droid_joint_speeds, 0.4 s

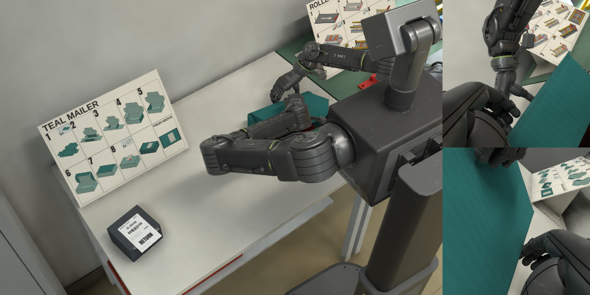R joints 55 21 -65 47 -80 60 104, 590 -101 62, 0 7 -100, 13 99 7, 75, tips 12 -5 105, 17 83 105, 3 83 105, -11 83 102, -23 83 88. L joints 57 27 -94 112 1 -58 75, 465 -53 134, 27 -18 -94, -80 50 -33, 54, tips 13 -6 104, 17 -72 105, 4 -72 105, -11 -73 102, -23 -74 92. Torso joints 865. Base. Camera -485 723 1391, 58 -29 -76, -50 -86 -5

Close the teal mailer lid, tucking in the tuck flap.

[0.00, 0.01, 0.00, 0.01, 0.00, 0.00, 0.01, 0.08, 0.001, 0.001, -0.002, 0.003, 0.000, -0.003, 0.000, 0.000, 0.000, 0.000, 0.000, 0.000, 0.000, 0.000, 0.000, -0.01, 0.00, -0.03, 0.02, 0.13, -0.07, -0.06, 0.18, -0.002, 0.028, 0.002, 0.000, -0.024, 0.000, 0.000, -0.021, 0.000, 0.000, -0.020, 0.000, 0.001, -0.013, -0.006, 0.000, 0.000, 0.000, 0.000]
